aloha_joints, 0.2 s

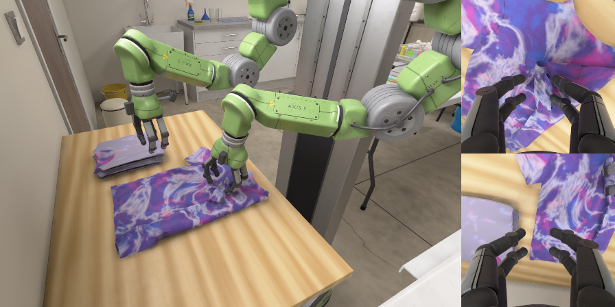R joints 9 -33 66 82 118 151 20, 399 -242 128, 0 2 -100, 1 100 2, 38, tips 19 -27 147, 18 27 147, -18 27 147, -18 -27 147. L joints -48 -48 70 74 35 -101 9, 287 -59 43, 8 -20 -98, -34 91 -22, 42, tips 19 29 147, 18 -29 147, -18 -29 147, -18 29 147. Torso joints 764. Base. Camera 623 379 518, -53 -63 -57, -77 64 1
[-0.833, -0.846, 1.226, 1.284, 0.619, -1.757, 0.163, 0.33, 0.019, 0.029, 0.147, 0.018, -0.029, 0.147, -0.018, -0.029, 0.147, -0.018, 0.029, 0.147, 0.149, -0.585, 1.145, 1.433, 2.061, 2.640, 0.344, 0.30, 0.019, -0.027, 0.147, 0.018, 0.027, 0.147, -0.018, 0.027, 0.147, -0.018, -0.027, 0.147, 0.764, 0.000, 0.000, 0.000]

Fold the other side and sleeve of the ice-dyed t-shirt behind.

[-0.832, -0.850, 1.233, 1.287, 0.623, -1.765, 0.167, 0.36, 0.019, 0.031, 0.147, 0.018, -0.031, 0.147, -0.018, -0.030, 0.147, -0.018, 0.031, 0.147, 0.159, -0.627, 1.142, 1.474, 2.061, 2.625, 0.333, 0.31, 0.019, -0.027, 0.147, 0.018, 0.027, 0.147, -0.018, 0.028, 0.147, -0.018, -0.026, 0.147, 0.764, 0.000, 0.000, 0.000]
